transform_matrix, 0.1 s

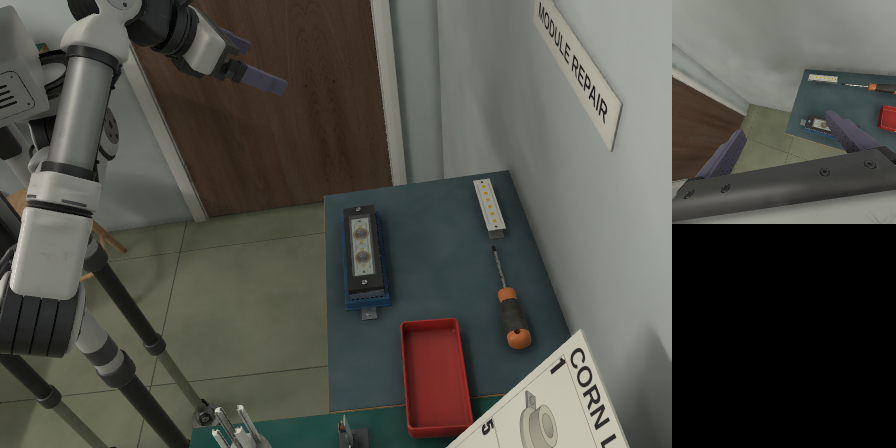R 518 -136 360, 69 13 -71, 8 -99 -11, 110. Camera 358 -880 759, 20 69 -70, 89 -43 -16
matrix: 0.716 0.077 0.694 0.518 -0.019 -0.991 0.130 -0.136 0.698 -0.106 -0.708 0.360; gripper: 0.110

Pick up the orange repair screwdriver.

matrix: 0.736 0.120 0.666 0.528 0.038 -0.990 0.137 -0.154 0.676 -0.076 -0.733 0.346; gripper: 0.070
